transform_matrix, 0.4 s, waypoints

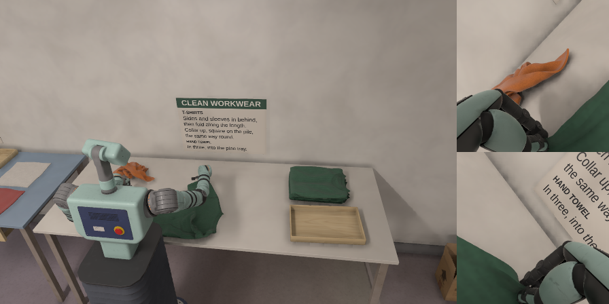R 687 -236 35, 15 3 -99, 96 24 15, 0, tips 12 31 105, 18 41 105, 3 40 105. L 553 234 34, 14 2 -99, -98 -13 -14, 0, tips 12 -30 105, 18 -38 104, 3 -39 105. Base. Camera -1074 -774 1449, 82 17 -55, 17 -98 -6
right matrix: -0.244 0.958 0.151 0.687 0.970 0.241 0.034 -0.236 -0.004 0.155 -0.988 0.035; gripper: 0.000; thumb: 0.012 0.031 0.105; index: 0.018 0.041 0.105; middle: 0.003 0.040 0.105
left matrix: 0.134 -0.981 0.139 0.553 -0.991 -0.131 0.024 0.234 -0.006 -0.141 -0.990 0.034; gripper: 0.000; thumb: 0.012 -0.030 0.105; index: 0.018 -0.038 0.104; middle: 0.003 -0.039 0.105
base: 0.000 0.000 0.000

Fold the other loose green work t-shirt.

right matrix: -0.243 0.956 0.166 0.688 0.970 0.241 0.037 -0.237 -0.004 0.170 -0.985 0.036; thumb: 0.019 0.071 0.078; index: 0.014 0.013 0.087; middle: 0.005 0.026 0.096
left matrix: 0.168 -0.970 0.175 0.561 -0.986 -0.164 0.037 0.251 -0.007 -0.179 -0.984 0.035; thumb: 0.019 -0.073 0.078; index: 0.013 -0.013 0.087; middle: 0.005 -0.026 0.096
